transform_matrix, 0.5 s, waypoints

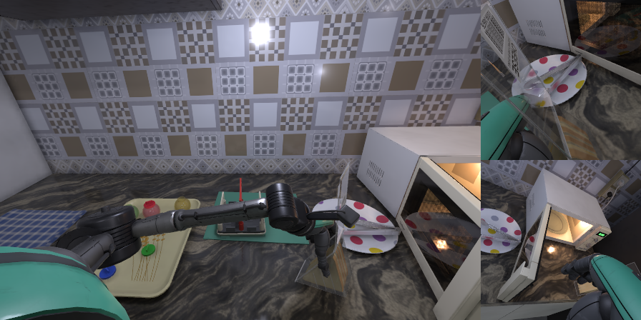R 428 -204 396, 0 1 -100, 100 0 0, 96, tips 15 -12 123, 21 106 124, 4 106 125, -13 107 122, -28 104 102. L 478 72 111, -2 -37 -93, -100 3 1, 69, tips 15 -5 125, 24 -89 125, 6 -89 125, -10 -42 56, -22 -42 51. Base. Head 34 23. Camera 103 52 516, 74 52 -43, 56 -83 -3
right matrix: 0.000 1.000 0.003 0.428 1.000 0.000 0.005 -0.204 0.005 0.003 -1.000 0.396; gripper: 0.096; thumb: 0.015 -0.012 0.123; index: 0.021 0.106 0.124; middle: 0.004 0.106 0.125; ring: -0.013 0.107 0.122; little: -0.028 0.104 0.102
left matrix: -0.029 -0.999 -0.017 0.478 -0.930 0.033 -0.366 0.072 0.366 0.005 -0.930 0.111; gripper: 0.069; thumb: 0.015 -0.005 0.125; index: 0.024 -0.089 0.125; middle: 0.006 -0.089 0.125; ring: -0.010 -0.042 0.056; little: -0.022 -0.042 0.051
base: 0.000 0.000 0.000
head: 0.599 0.398

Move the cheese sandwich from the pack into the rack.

left matrix: -0.027 -0.999 -0.021 0.478 -0.887 0.034 -0.460 0.084 0.460 0.006 -0.888 0.120; gripper: 0.054; thumb: 0.016 -0.027 0.123; index: 0.023 -0.078 0.125; middle: 0.006 -0.078 0.124; ring: -0.011 -0.042 0.056; little: -0.021 -0.041 0.052
